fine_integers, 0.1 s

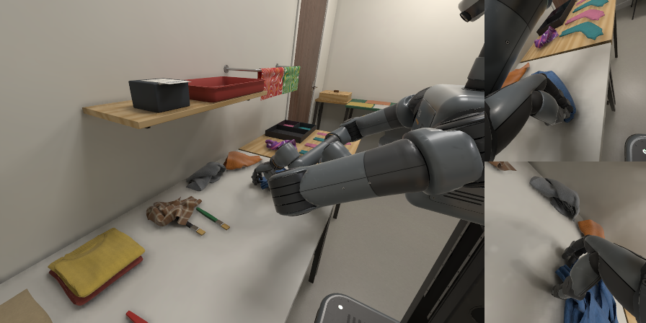R 581 -91 799, -1 -14 -99, 98 -21 2, 60, tips 17 8 123, 27 85 125, 6 85 125, -16 85 121. L 350 -150 831, -9 0 -100, -67 74 6, 0, tips 13 -41 123, 23 -46 124, 6 -53 127, -13 -47 121. Base. Camera 232 672 1317, 47 -77 -43, -85 -53 2
58146,-9073,79939,23588,19052,-1454,6014,1711,822,12343,2703,8484,12460,560,8488,12475,-1604,8547,12089,35017,-15011,83116,10987,-28524,-541,0,1254,-4087,12274,2343,-4649,12351,560,-5308,12737,-1259,-4740,12129,0,0,0

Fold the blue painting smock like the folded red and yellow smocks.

58160,-9077,79722,23590,19054,-1457,6004,1727,861,12420,2742,8538,12535,560,8507,12478,-1642,8563,12091,35016,-15013,83120,10990,-28524,-542,0,2295,-7967,9951,2170,-2570,11170,560,-3514,11762,-1220,-4818,12085,2,0,2
